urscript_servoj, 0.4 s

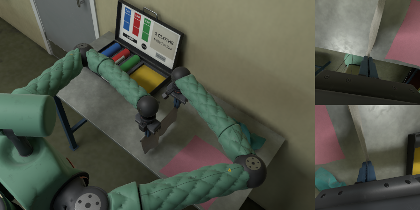R joints 91 39 -92 108 90 -88 -111, 741 -99 156, 0 0 -100, 0 100 0, 2. L joints 80 20 -82 124 84 -99 103, 521 -99 156, 0 0 -100, 0 -100 0, 2. Torso joints 669. Base. Camera -34 -569 1317, 49 37 -79, 64 -77 3
servoj([1.5953, 0.6720, -1.6136, 1.8781, 1.5726, -1.5339, -1.9337]) # right
rq_move(250) # right
servoj([1.3974, 0.3478, -1.4281, 2.1670, 1.4666, -1.7308, 1.8008]) # left
rq_move(250) # left
set_torso([0.669])
set_base([0.000, 0.000, 0.0000])

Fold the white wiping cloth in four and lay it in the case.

servoj([1.6004, 0.6747, -1.6113, 1.8779, 1.5766, -1.5393, -1.9363]) # right
rq_move(243) # right
servoj([1.4082, 0.3432, -1.4268, 2.1653, 1.4791, -1.7284, 1.8046]) # left
rq_move(244) # left
set_torso([0.665])
set_base([0.000, 0.000, -0.0005])
